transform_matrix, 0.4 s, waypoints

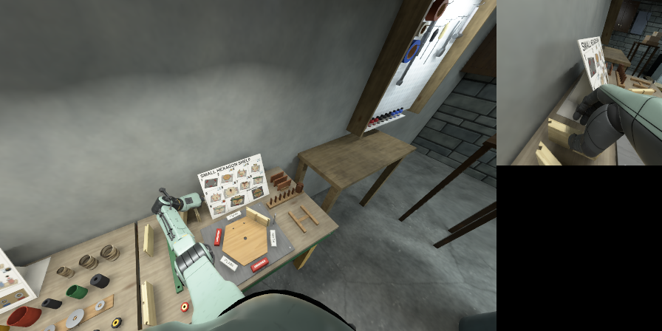R 470 603 109, 22 34 -91, 84 -54 0, 30, tips 20 32 149, 31 81 150, 8 81 150, -14 48 80. Base. Head 28 42. Camera 104 39 939, 66 34 -67, 46 -89 0
matrix: 0.497 0.839 0.223 0.470 0.767 -0.545 0.340 0.603 0.407 0.002 -0.914 0.109; gripper: 0.030; thumb: 0.020 0.032 0.149; index: 0.031 0.081 0.150; middle: 0.008 0.081 0.150; ring: -0.014 0.048 0.080
base: 0.000 0.000 0.000
head: 0.482 0.733

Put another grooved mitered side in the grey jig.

matrix: 0.497 0.839 0.223 0.470 0.767 -0.544 0.340 0.600 0.406 0.002 -0.914 0.078; gripper: 0.016; thumb: 0.020 0.040 0.149; index: 0.031 0.072 0.150; middle: 0.008 0.073 0.150
